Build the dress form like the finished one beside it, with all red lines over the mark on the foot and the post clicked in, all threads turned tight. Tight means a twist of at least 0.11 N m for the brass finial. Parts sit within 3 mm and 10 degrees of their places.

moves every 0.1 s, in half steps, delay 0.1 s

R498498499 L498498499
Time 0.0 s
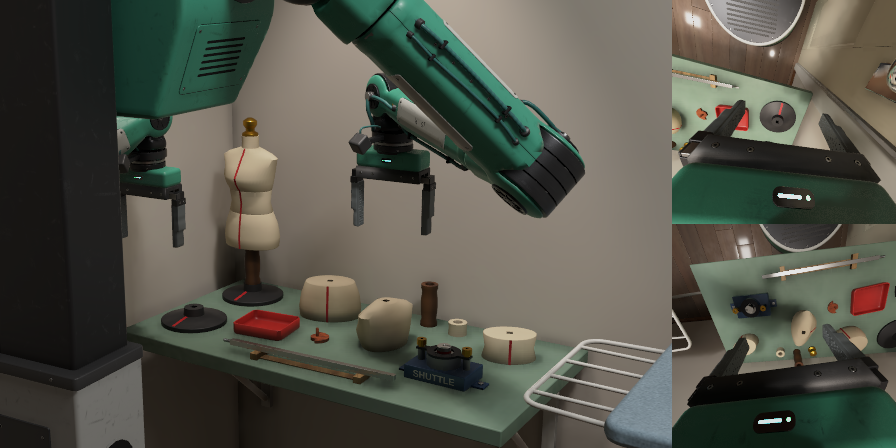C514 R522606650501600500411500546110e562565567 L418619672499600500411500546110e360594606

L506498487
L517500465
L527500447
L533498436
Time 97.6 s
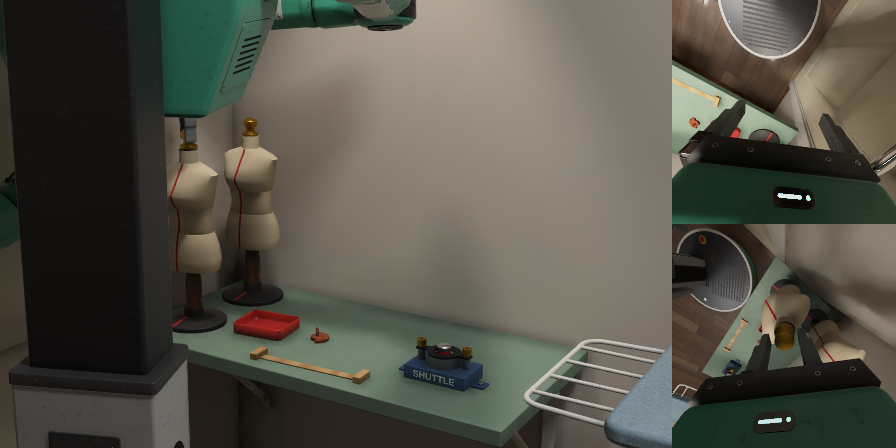C514 R431578700500600500470500595040e518514666 L413619641500600499401500517110e367592566

R501498498500494500500
R501498498500456500500
R500498497499414502500
R500498497499396502500e497488503
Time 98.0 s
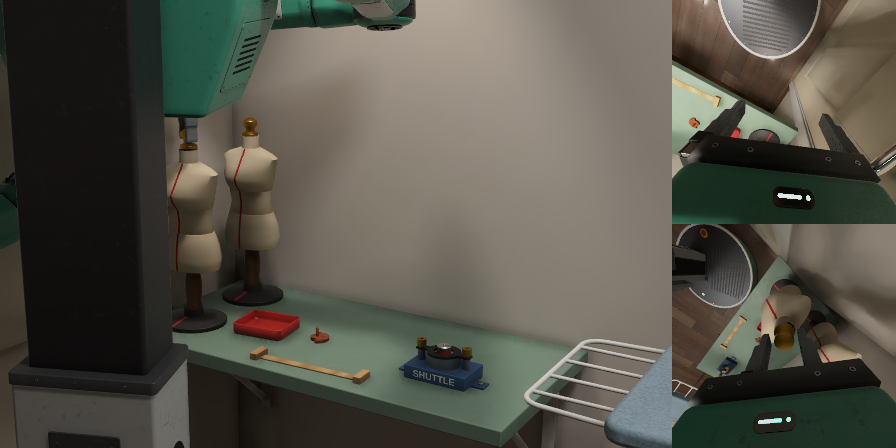C514 R431578700500600500457500590040e517513666 L413619641500600499401500517110e367592566

R501498498500392500500
R501498498500392500500
R500500497499392502500e499488502
R500498497499390502500
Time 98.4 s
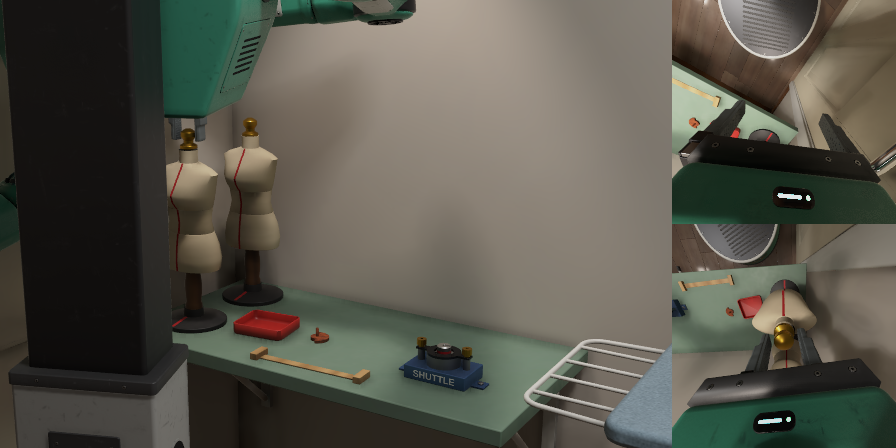C514 R431578701500600500406500534040e517511667 L413619641500600499401500517110e367593566

R500496497499390502500
R501498496500392500500e499492502
R501498498500392500500
R501498498499390502500
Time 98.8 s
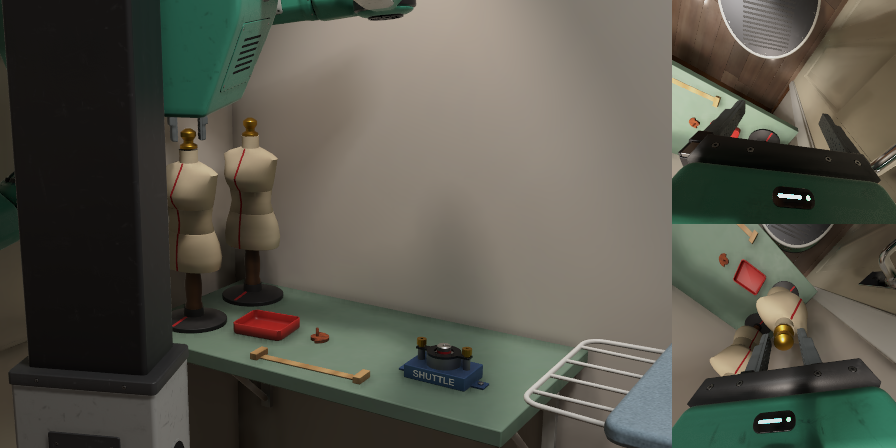C514 R431578700500600500410500455040e517509667 L413619641500600499401500517110e367592566

R500498497499392502500e499490502
R501498496500392500500
R500498497500392500500
R501498498499390502500e500496500
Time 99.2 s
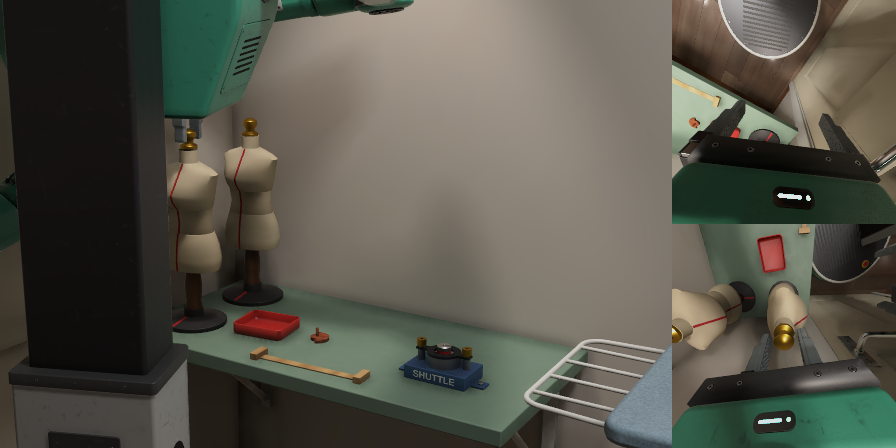C514 R431578700500600500470500405040e517507668 L413619641500600499401500517110e368593566

R501498498499392502500
R501498498502392501500e499490502
R500500497502390501500
R500498497499392502500
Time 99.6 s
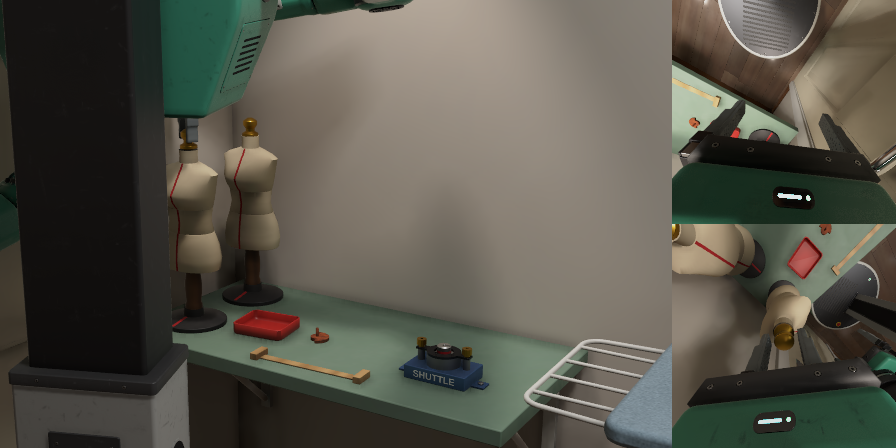C514 R431578700500600500549500413040e517506668 L413619641500600499401500517110e368593566

R500498497499392502500e500496500
R500498497500392500500
R501496496500390500500
R503498497500392500500e500496500
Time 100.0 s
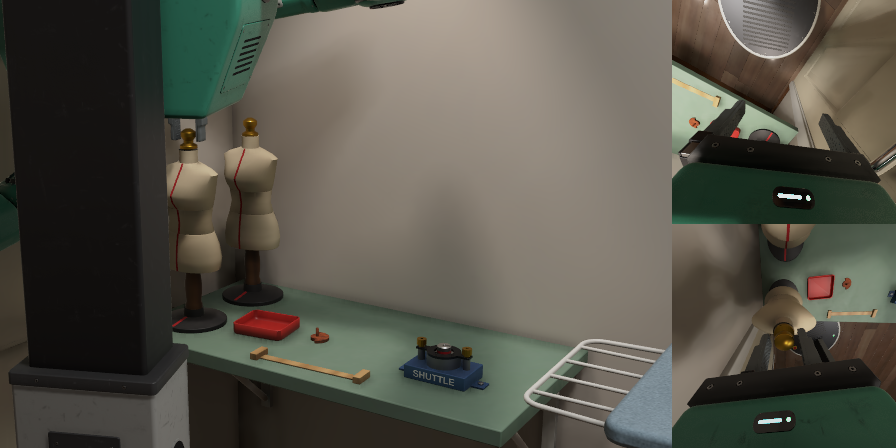C514 R431578700500600500597500475040e516505668 L414619641500600499401500517110e368593566

R501498498499400502500
R500498497499436502500
R500498497500476500500
R501498498
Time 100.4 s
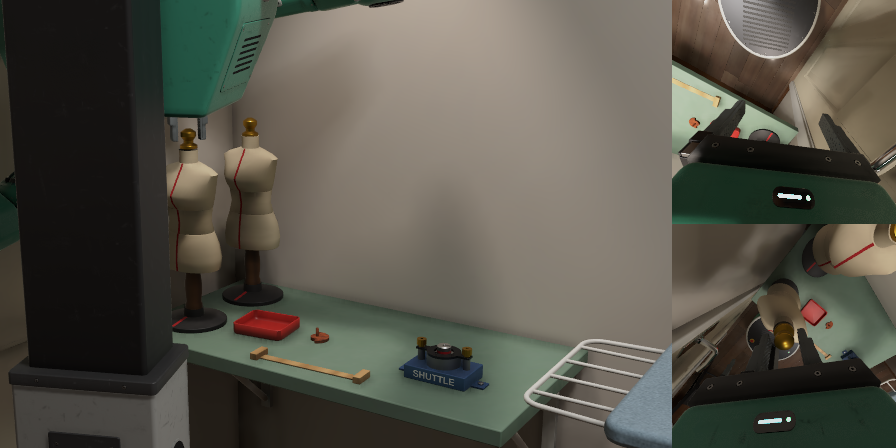C514 R431578700500600500591500541040e516504668 L414619641500600499401500517110e367592566

R501498498502500501460
hold
hold
hold
